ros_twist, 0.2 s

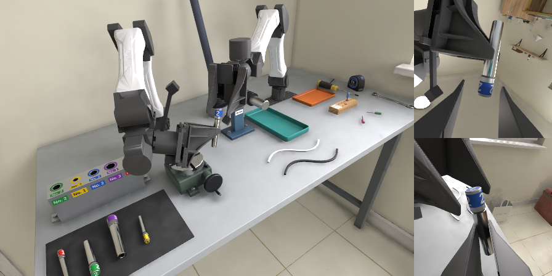R 382 -251 192, 39 88 -29, 90 -28 34, 16. L 368 -227 231, 58 -81 5, 81 58 -5, 50. Camera 819 -505 498, -74 39 -54, 52 85 -9

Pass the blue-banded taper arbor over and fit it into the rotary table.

right_twist: {linear: {x: 0.000, y: 0.000, z: 0.000}, angular: {x: 0.00, y: 0.00, z: 0.00}}
right_gripper: {position: 0.006}
left_twist: {linear: {x: 0.014, y: -0.025, z: -0.006}, angular: {x: 0.04, y: 0.02, z: 0.01}}
left_gripper: {position: 0.051}
